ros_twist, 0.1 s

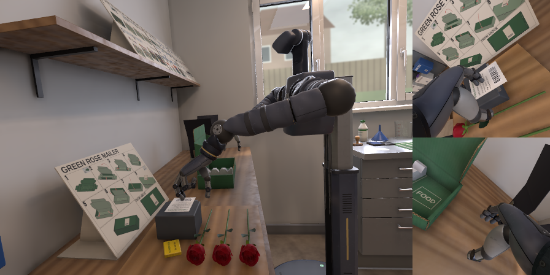R 411 -378 104, 8 0 -100, 100 -1 8, 80, tips 15 -1 124, 21 94 125, 4 94 125, -12 94 122, -28 95 107. L 500 484 119, -1 5 -100, -100 -3 1, 64, tips 15 -7 124, 23 -86 125, 7 -86 125, -10 -41 66, -21 -39 60. Base. Camera 340 1214 393, 15 -98 -13, -99 -14 -8

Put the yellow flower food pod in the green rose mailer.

right_twist: {linear: {x: 0.000, y: 0.000, z: 0.000}, angular: {x: 0.00, y: 0.00, z: 0.00}}
right_gripper: {position: 0.080}
right_thumb: {thumb_x: 0.000, thumb_y: 0.000, thumb_z: 0.000}
right_index: {index_x: 0.000, index_y: 0.000, index_z: 0.000}
right_middle: {middle_x: 0.000, middle_y: 0.000, middle_z: 0.000}
right_ring: {ring_x: 0.000, ring_y: 0.000, ring_z: 0.000}
right_little: {little_x: 0.000, little_y: 0.000, little_z: 0.000}
left_twist: {linear: {x: 0.065, y: 0.232, z: -0.013}, angular: {x: -0.04, y: 0.04, z: 0.56}}
left_gripper: {position: 0.064}
left_thumb: {thumb_x: 0.000, thumb_y: 0.000, thumb_z: 0.000}
left_index: {index_x: 0.000, index_y: 0.000, index_z: 0.000}
left_middle: {middle_x: 0.000, middle_y: 0.000, middle_z: 0.000}
left_ring: {ring_x: 0.000, ring_y: 0.000, ring_z: 0.000}
left_little: {little_x: 0.000, little_y: 0.000, little_z: 0.000}
cmd_vel: {linear: {x: 0.000, y: 0.000}, angular: {z: 0.00}}
